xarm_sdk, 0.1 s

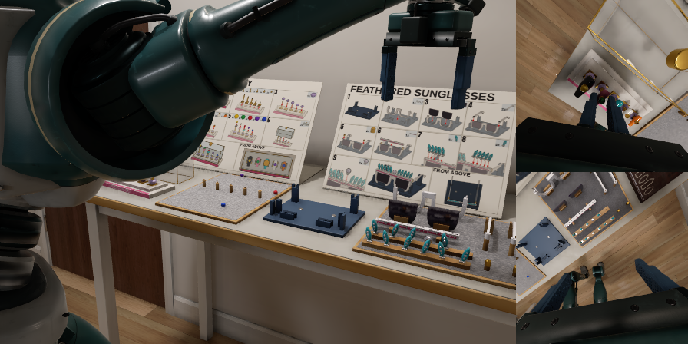R 489 -257 297, 0 0 -100, 0 -100 0, 110. L 292 482 89, 0 0 -100, 75 -66 0, 18. Base. Camera -120 -647 376, 58 76 -28, 79 -61 1
right.set_servo_cartesian([489.3, -257.3, 296.7, -180.0, 0.0, 0.0])
right.set_gripper_position(850)
left.set_servo_cartesian([292.2, 482.5, 88.7, 180.0, 0.1, 48.6])
left.set_gripper_position(136)
base.move(0.0, 0.0, 0.0)

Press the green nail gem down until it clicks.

left.set_servo_cartesian([292.2, 482.5, 94.7, 179.9, 0.2, 48.6])
left.set_gripper_position(190)
base.move(0.0, 0.1, 0.0)
